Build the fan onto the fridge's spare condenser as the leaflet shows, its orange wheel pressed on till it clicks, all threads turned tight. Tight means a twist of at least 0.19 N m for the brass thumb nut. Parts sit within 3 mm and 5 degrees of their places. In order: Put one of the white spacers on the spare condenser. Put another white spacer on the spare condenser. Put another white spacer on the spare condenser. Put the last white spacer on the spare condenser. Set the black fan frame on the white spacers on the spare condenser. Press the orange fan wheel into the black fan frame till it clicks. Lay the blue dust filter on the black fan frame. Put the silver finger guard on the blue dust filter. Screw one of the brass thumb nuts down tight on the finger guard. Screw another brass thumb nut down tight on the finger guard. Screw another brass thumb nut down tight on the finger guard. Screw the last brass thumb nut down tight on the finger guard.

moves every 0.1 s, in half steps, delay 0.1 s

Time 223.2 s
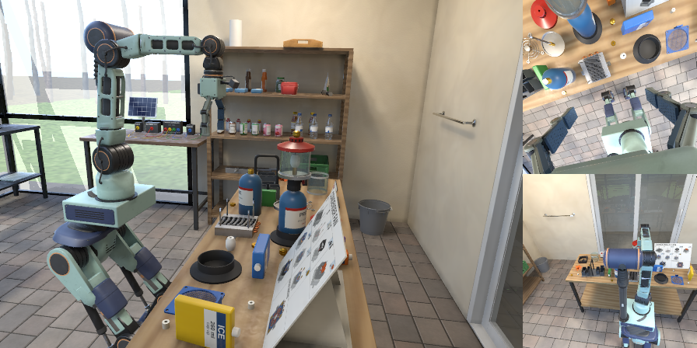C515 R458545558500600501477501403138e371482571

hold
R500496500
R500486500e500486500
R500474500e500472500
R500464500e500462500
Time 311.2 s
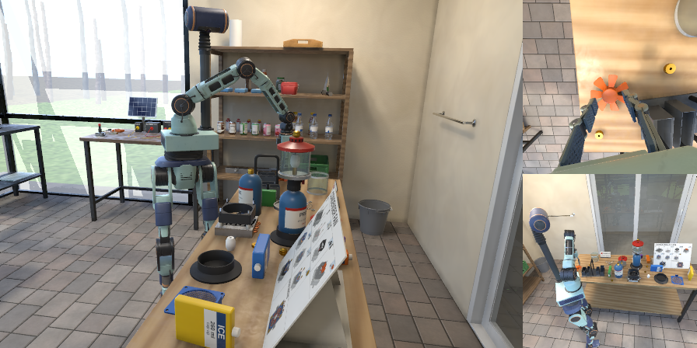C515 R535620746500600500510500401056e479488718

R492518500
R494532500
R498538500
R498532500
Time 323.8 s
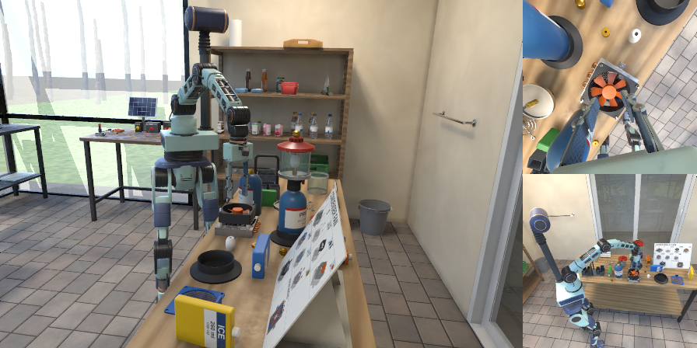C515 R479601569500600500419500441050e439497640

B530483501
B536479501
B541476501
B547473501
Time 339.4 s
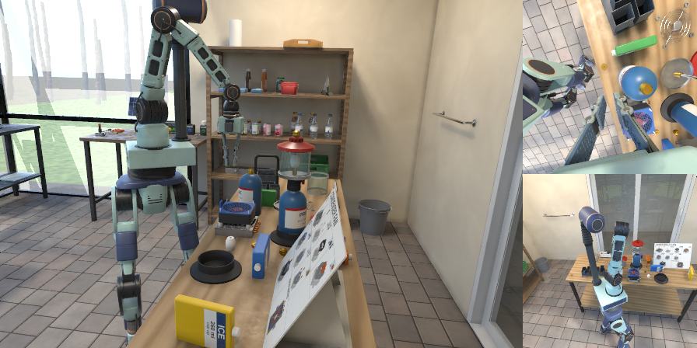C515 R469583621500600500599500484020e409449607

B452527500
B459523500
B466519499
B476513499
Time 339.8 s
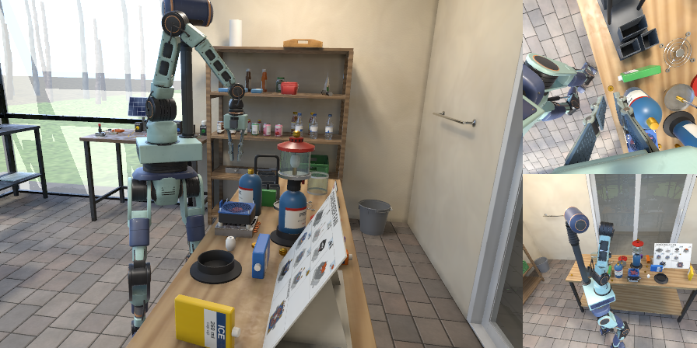C515 R472583644500600500599500484020e412449631

B485508500
hold
hold
hold
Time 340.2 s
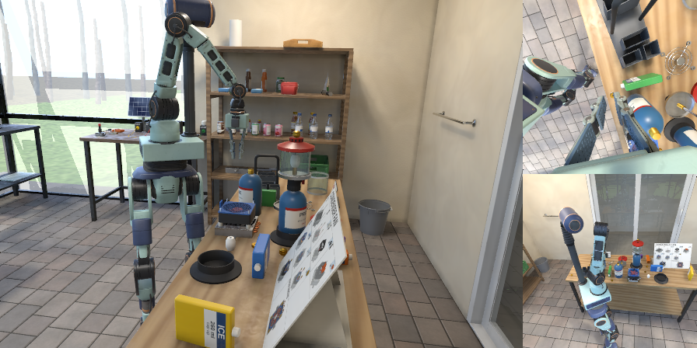C515 R473583650500600499599500484020e413449639

hold
hold
hold
R504486500500502500526
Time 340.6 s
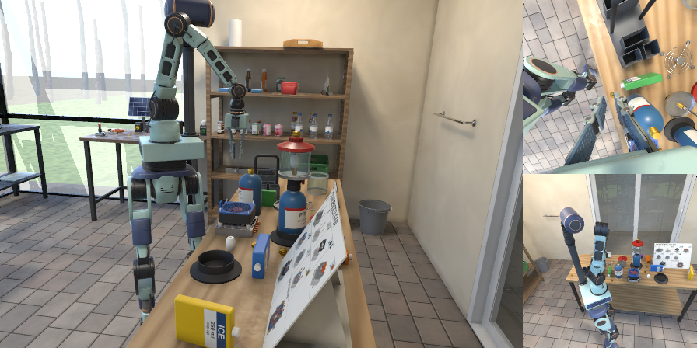C515 R473583649500600500599500484020e413449639

R514476498500508500500
R544494494500524500500
R574518488500542500500
R596536484500552500500
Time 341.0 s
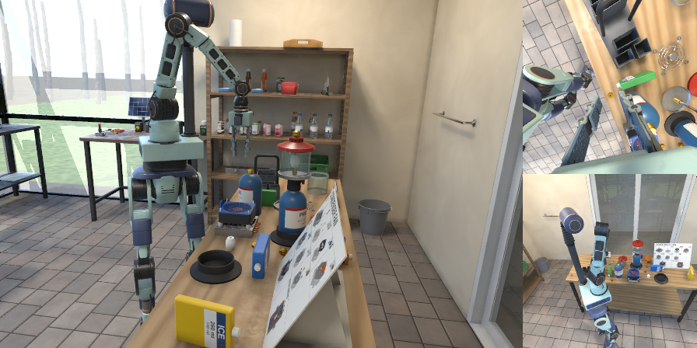C515 R479581649500600500596500471046e414450638

R598542486500554500500
R598544488500556498500
R602544486500558498500
R604544484498556498500
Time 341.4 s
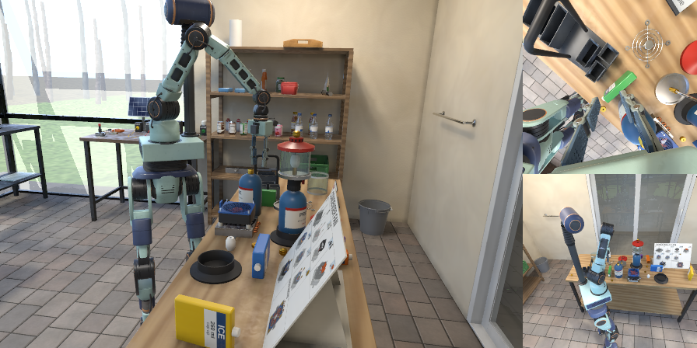C515 R501590646499600500576501435046e435460631

R604544484498556498500
R602544486498556496500
R600548486500556496500
R594554488500554496500
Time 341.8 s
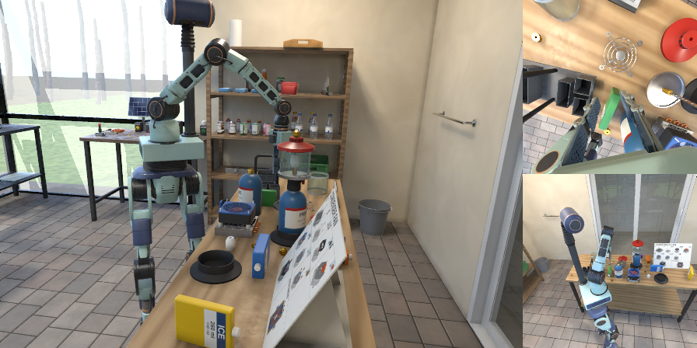C515 R523600642499600500542501409046e453475631

R590562488500550498500
R584566488498546498500
R570562490498538496500
R544550494500524496500
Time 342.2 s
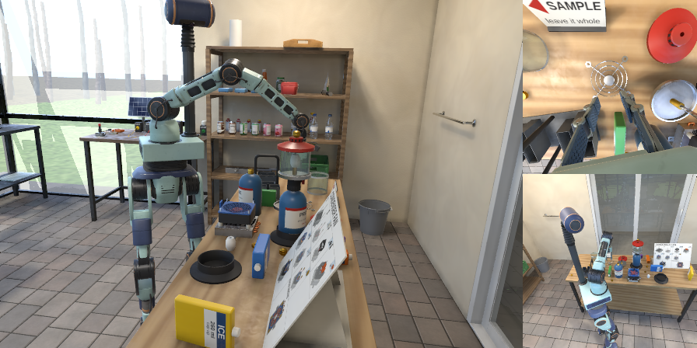C515 R541614640498600500507500400046e467493635

R520534496500510496500
R508518498500504496500
R502506500
hold
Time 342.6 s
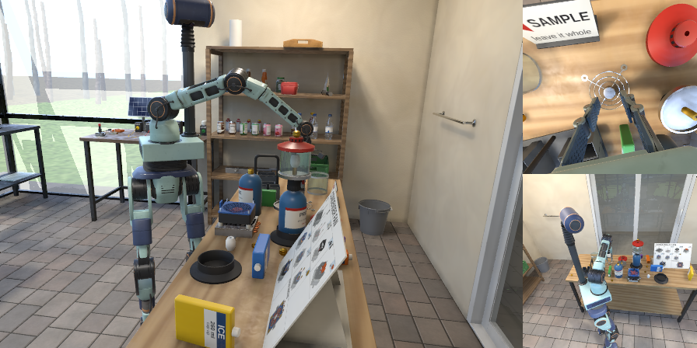C515 R546620639500600500498500400046e472503636

R500500500
hold
hold
R500514500
R500528502
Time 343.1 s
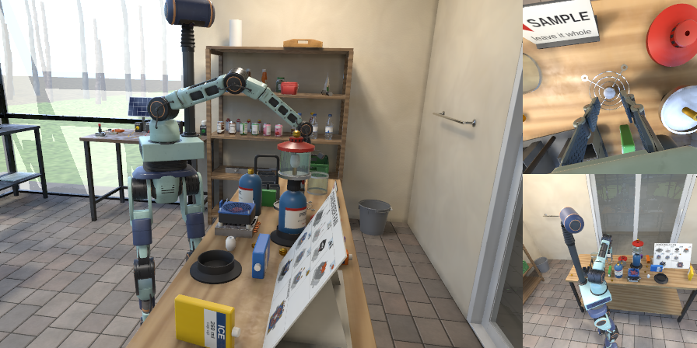C515 R546621639500600500498500400046e472502636

R502542502
R502544502
R500536500
R500520500500502500500
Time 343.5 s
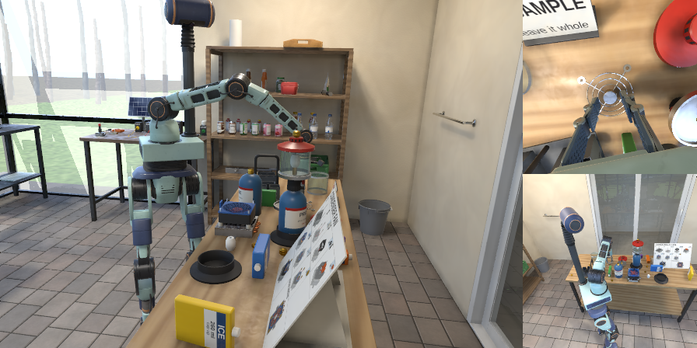C515 R546630640500600500498500400046e474508636

R500508500
hold
hold
R500500500500500500475
hold
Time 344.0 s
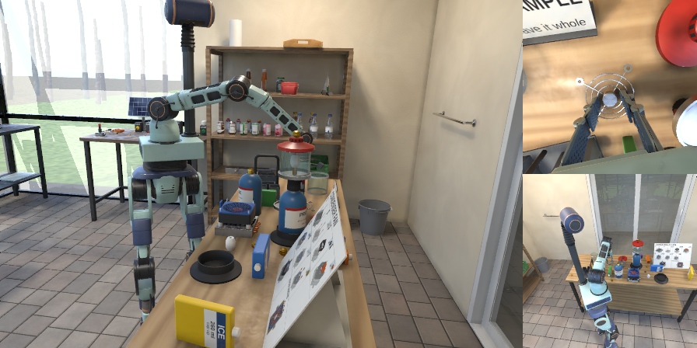C515 R546631640500600500498500400046e475510636

hold
hold
hold
hold
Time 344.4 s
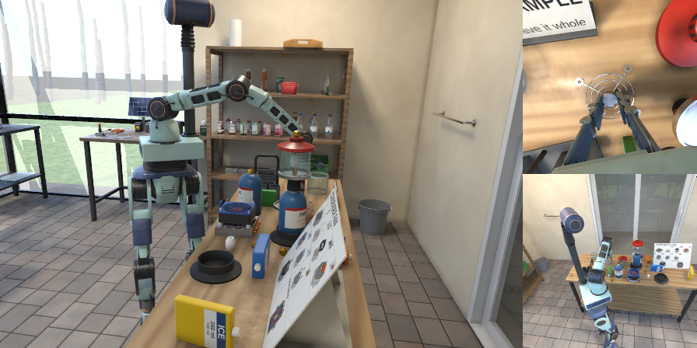C515 R546631640500600500498500400029e475510636

hold
hold
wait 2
R500486500
R500468500
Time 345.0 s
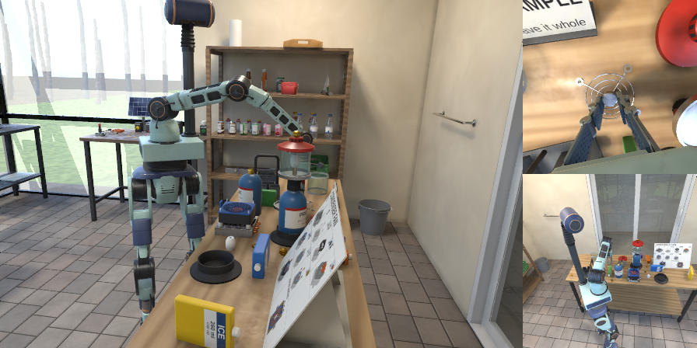C515 R546631640500600500498500400029e475510636

R498438498
R494416494
R490400490
R486396486
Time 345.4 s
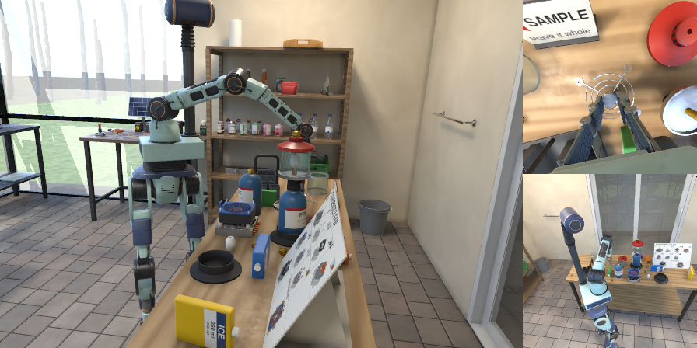C515 R545619639500600500498500400029e471501636

R478398478500502502500
R470400470
R462408462500502502500
R456414454
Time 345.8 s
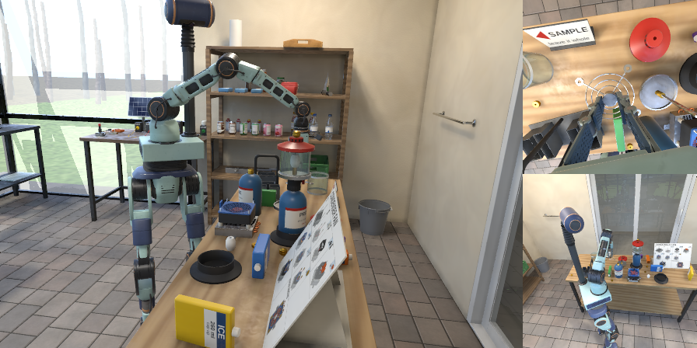C515 R541597635500600500497500400029e463486634

R446426448500504502500
R438436438
R432458432502504502500
R426474428502506502500
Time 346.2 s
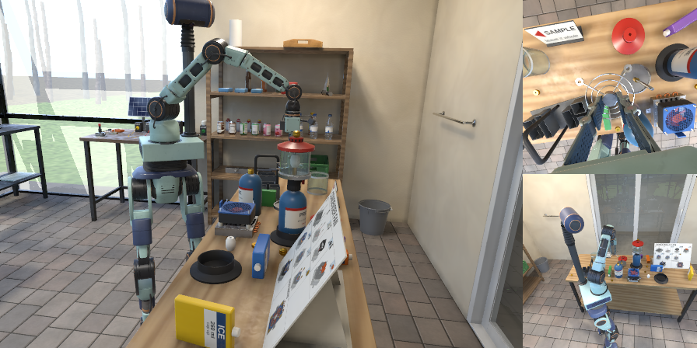C515 R529580623500600500495500400029e450473630

R422490424
R424498424500504500500
R424500424500506500500
R424500424
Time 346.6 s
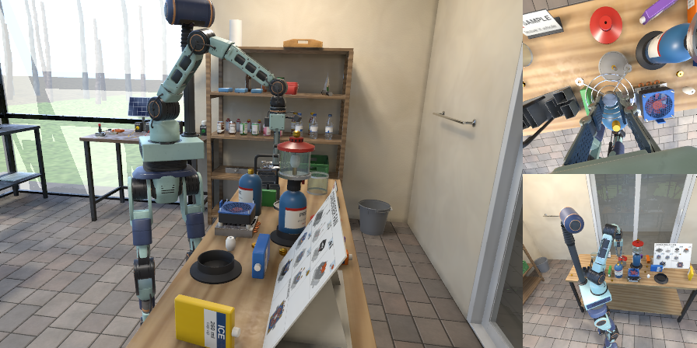C515 R513577607500600501491501400029e438465625

R422504424498504502500
R424508426498504502500
R426522426500504502500
R430538428500504500500
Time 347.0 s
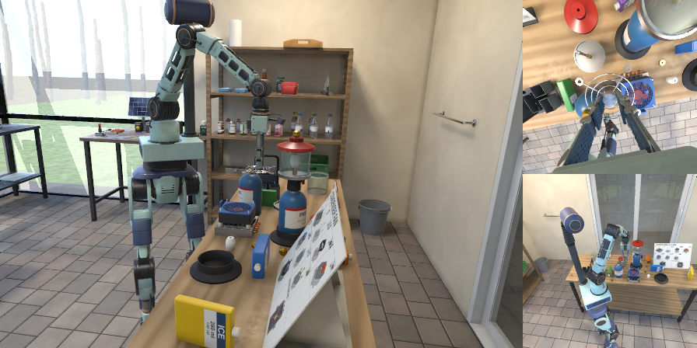C515 R496578590500600500488500401029e428461621

R436560438500504500500
R444574448500504502500
R456578456
R466576466498502500500
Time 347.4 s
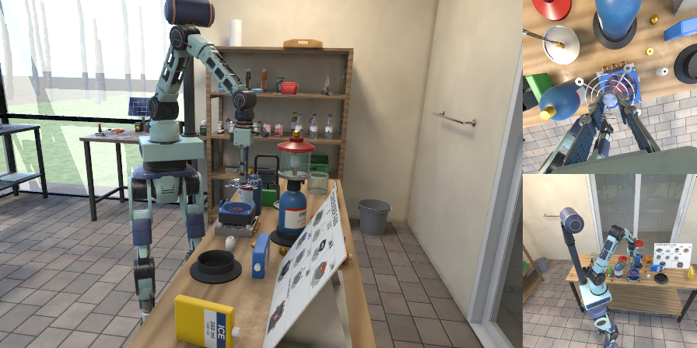C515 R482590576500600501485501401029e425464613

R480558480
R492538492
R500518498
R500506502
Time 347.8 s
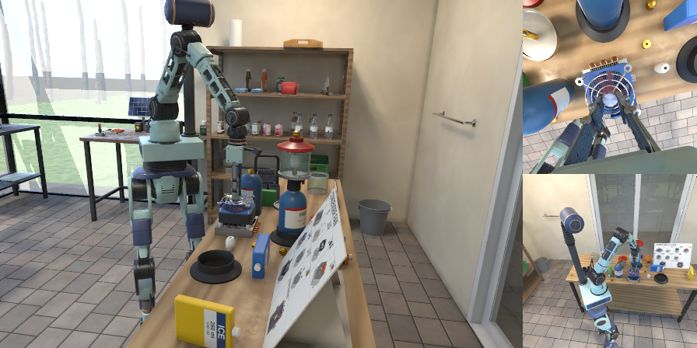C515 R477603571500600500484500401029e427470606

R500500500
R500500500
hold
hold
R500500500
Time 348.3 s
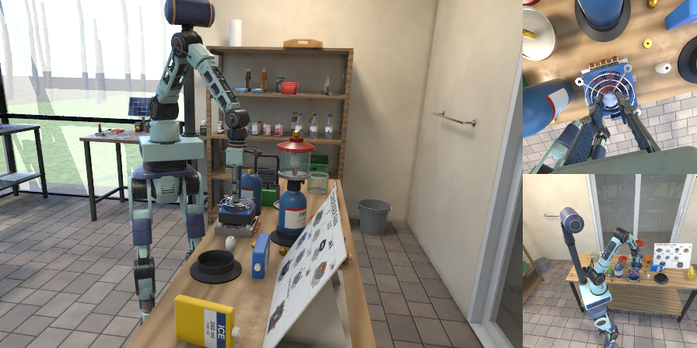C515 R477604571500600500484500401029e428470606

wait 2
R502500498
R504502498500502500500
R506506498
R506506496
R504506496
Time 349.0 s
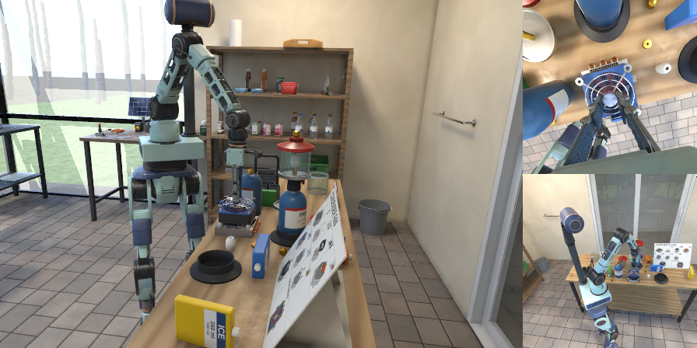C515 R478605571500600500483500401029e428471606

R500508500
R500508500
R500510500
R500510500
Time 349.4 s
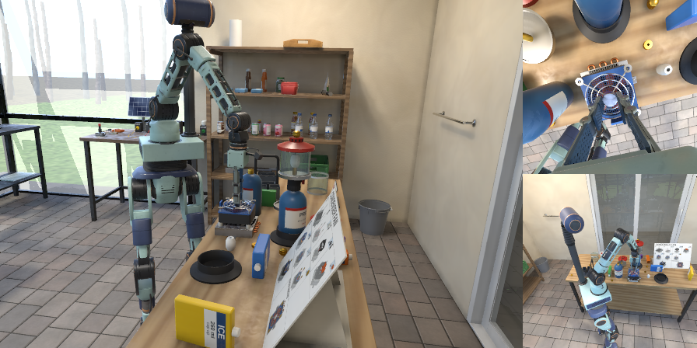C515 R479607571500600500483500401029e429472605

R500508500
R500508500
R500510500
hold
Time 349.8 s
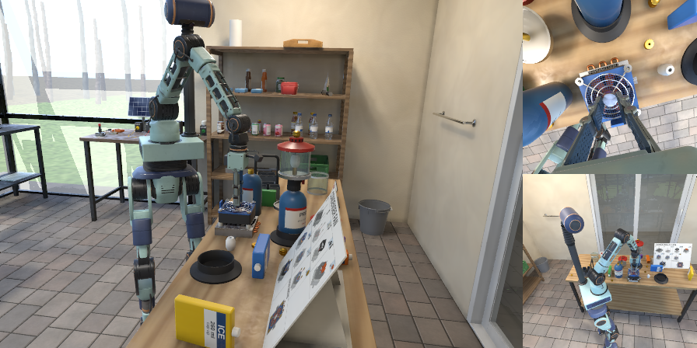C515 R479609571500600500483500401029e430473604

hold
R500500500
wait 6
R500502500500500500513
hold
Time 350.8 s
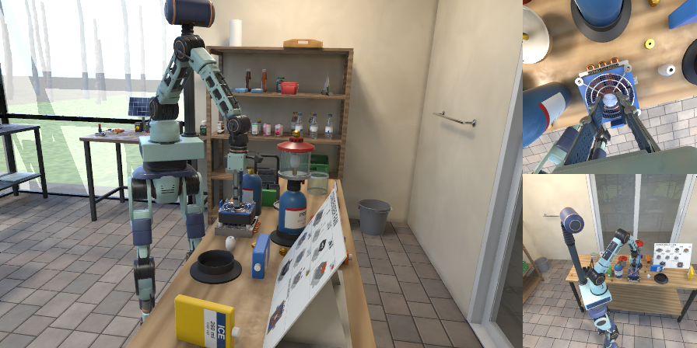C515 R479609571500600500483500401029e430474604

hold
hold
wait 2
R500490498
R500476494500502500495
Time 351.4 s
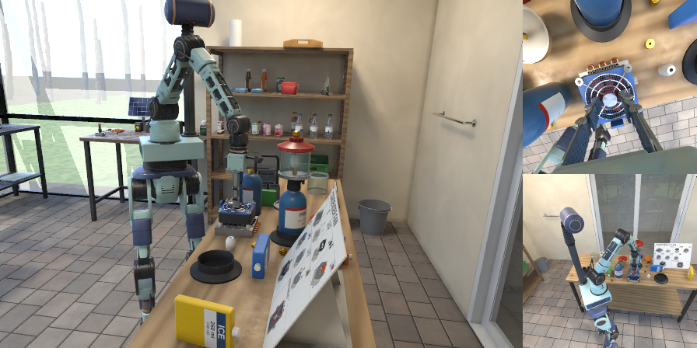C515 R479609571500600500483500401042e430474604

R500462478500506500500
R498458456500512500500
R496472428500520500500
R496490410500526500500
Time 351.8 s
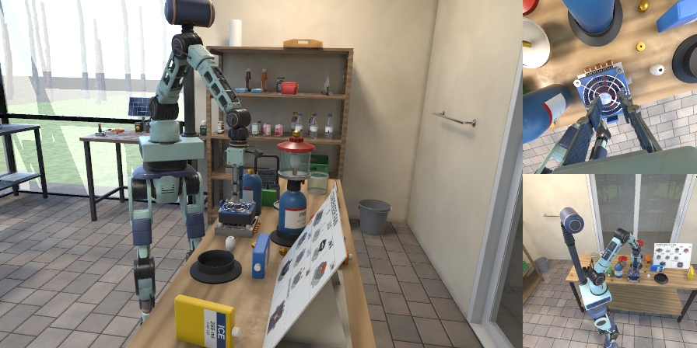C515 R479602566500600500479500402037e428472604

R496500404502528500500
R500504406500528500500
R516514418498528500500
R538528438498526500500
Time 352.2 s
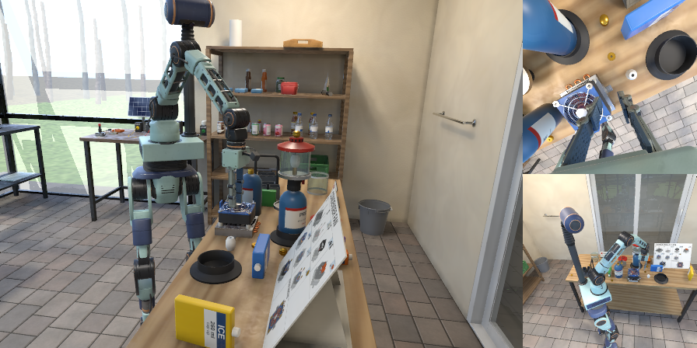C515 R478601545500600501459501409037e428480596

R556546458498522500500
R562560470498520500500
R558564478498518498500
R550558482498514498500
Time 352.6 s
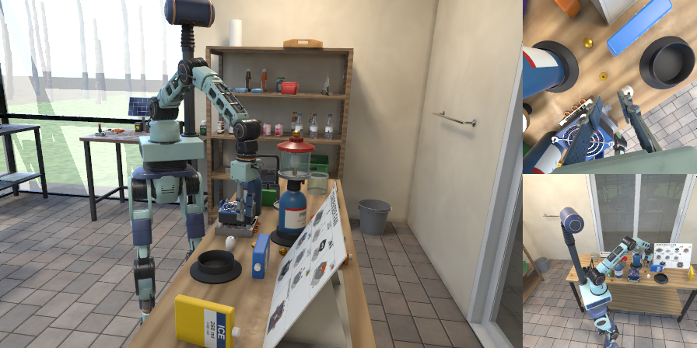C515 R488610535499600501443500418037e437497590

R532546490498510498500
R514530498
R502514498
R500504498
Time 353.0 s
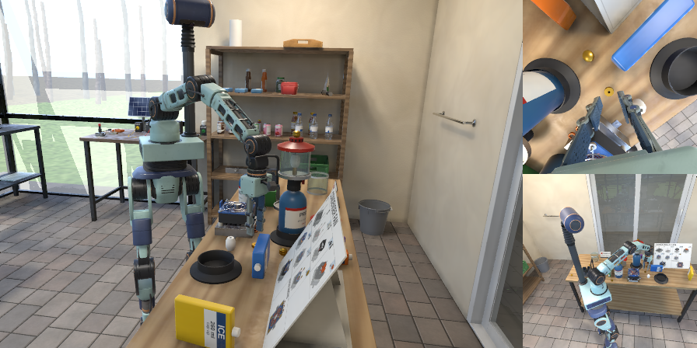C515 R496620532500600501437501422037e443509588

hold
R500500500
hold
hold
R502514500
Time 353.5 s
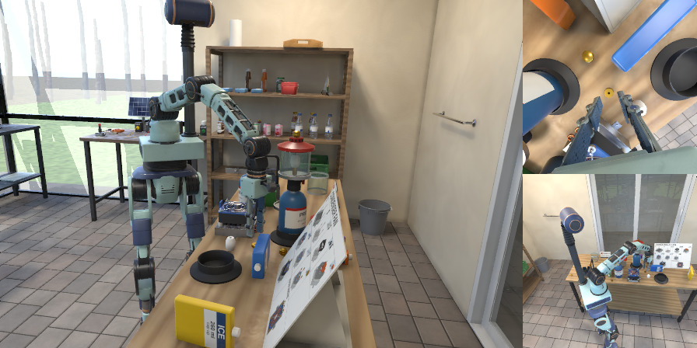C515 R496621532500600500437500422037e442509588

R504530502
R504544502
R502546500
R500538500
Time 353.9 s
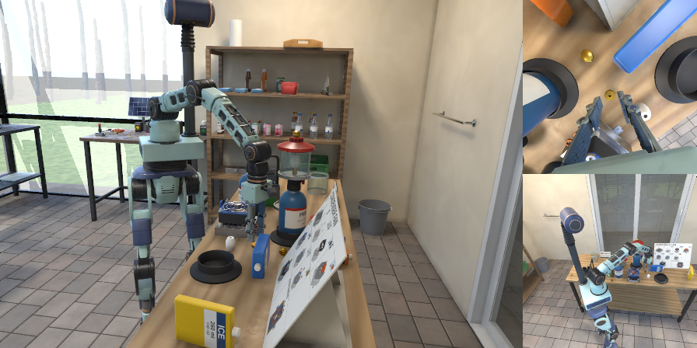C515 R496627532500600500437500422037e444513588

R502524500
hold
R500502500
R500500500500500500481
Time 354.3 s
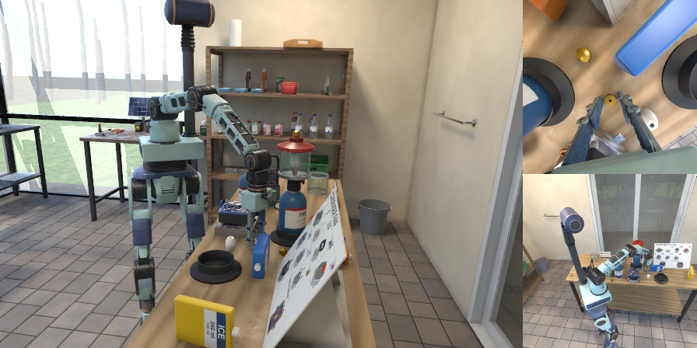C515 R497632532500600500437500422037e444518587

hold
R500500500
hold
hold
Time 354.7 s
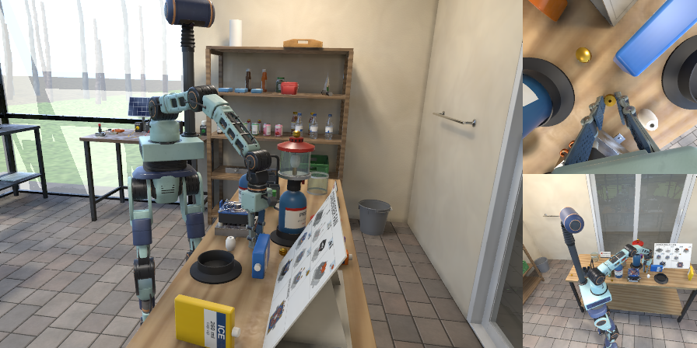C515 R496632532500600500437500422025e444518587

hold
hold
hold
R500484500
R496468502500494500500
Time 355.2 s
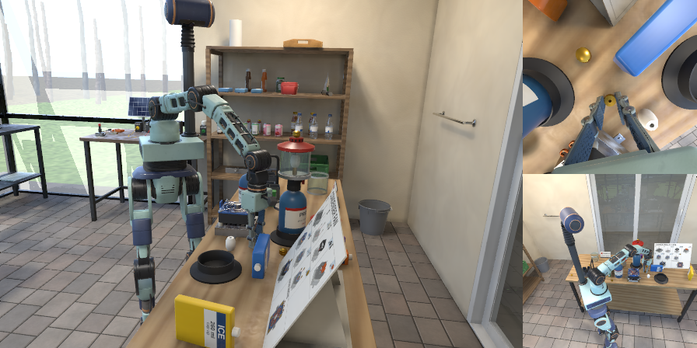C515 R496632532500600500437500422025e444518587

R484446506500476500500
R472434512500458500500
R464432518502444502500
R458436520502432502500
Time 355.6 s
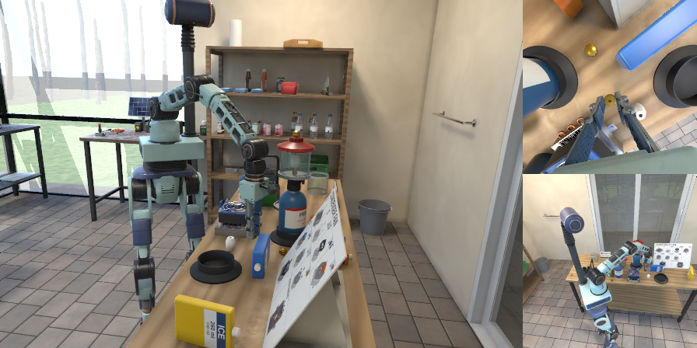C515 R493622533501600500451500413025e440506588

R454440520502428502500
R454442522502428500500
R466444526502430502500
R482448528502430502500
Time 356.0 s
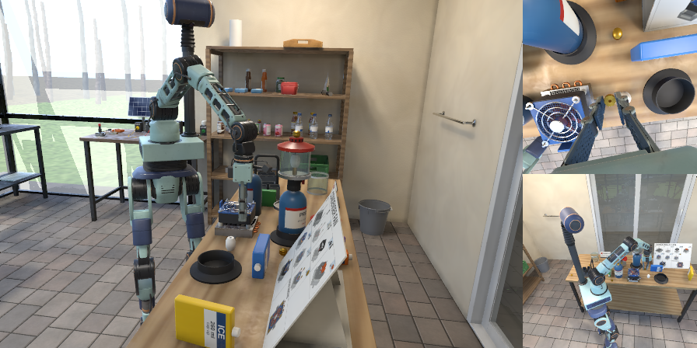C515 R484608538501600500503500400025e430491589

R502464536502428502500
R518482540500428500500
R526494542500430500500
R528498542502430500500
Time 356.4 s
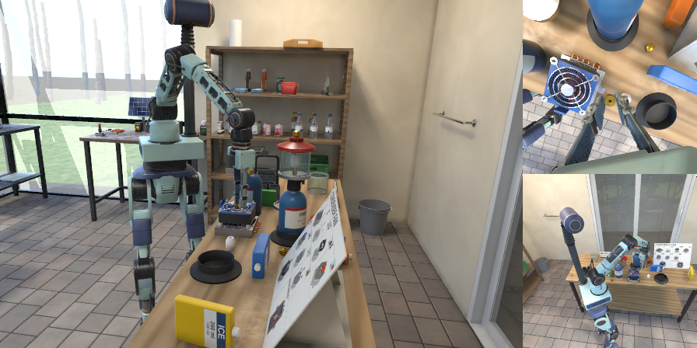C515 R483600546500600500554500416025e424483592

R526502540502434500500
R522508536500440500500
R514518522500462500500
R506524510500484500500
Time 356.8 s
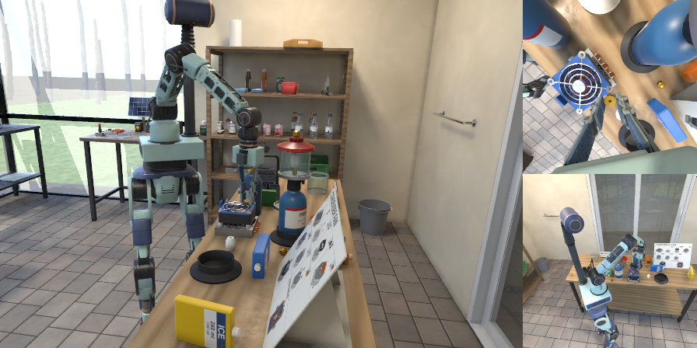C515 R488601554500600500588500452025e425483592

R502520504
R500508502500498500500
R500502500
hold
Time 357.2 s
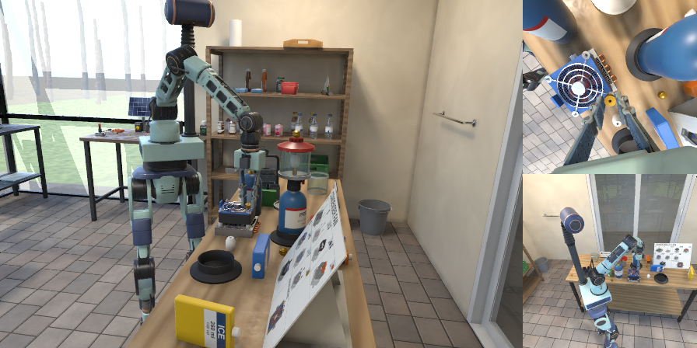C515 R489605556500600500591500459025e426485591

hold
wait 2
R500502500
R502506502
R502510502
